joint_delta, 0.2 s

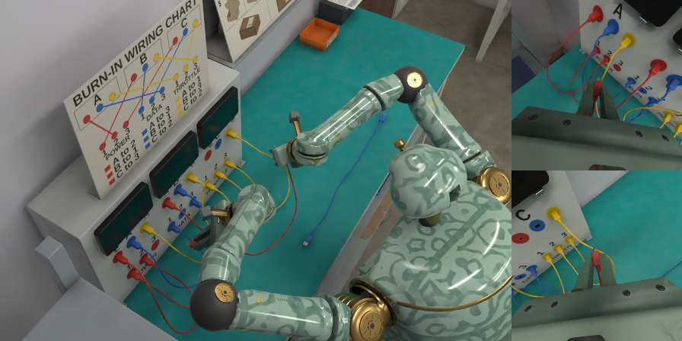R joints 136 8 -109 100 -135 99 -104, 596 -22 211, 65 -17 -74, -25 -97 1, 14. L joints 151 49 -128 127 -143 112 -100, 529 326 208, 45 50 -74, 73 -68 -1, 14. Torso joints 176. Base. Camera -68 706 1369, 45 -43 -78, -69 -72 0

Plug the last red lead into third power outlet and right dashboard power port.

R474471519445504430440486 L473557492491472391438486
